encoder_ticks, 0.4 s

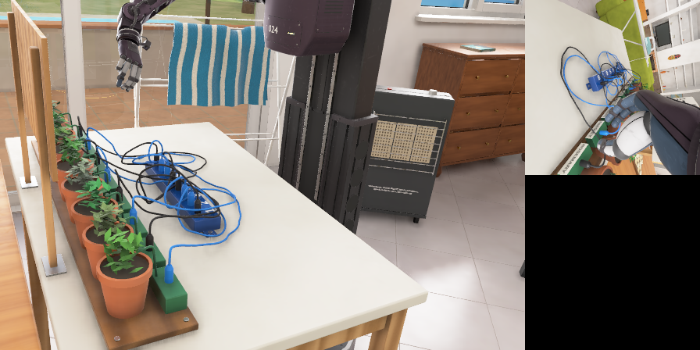R joints 93 99 -120 111 -54 38 68, 359 -351 174, 47 -4 -88, 7 100 -1, 27, tips 13 20 105, 20 59 105, 5 59 105, -8 34 55, -18 33 50. Torso joints 738. Base. Camera 1027 878 536, -65 -65 -40, -73 68 9
3107,3173,685,3311,1434,2478,2821,27,13,20,105,20,59,105,5,59,105,-8,34,55,-18,33,50,738,0,0,2048

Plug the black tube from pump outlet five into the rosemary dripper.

3075,3344,702,3460,1401,2448,2751,27,13,20,105,20,59,105,5,59,105,-8,34,55,-18,33,50,738,0,0,2048
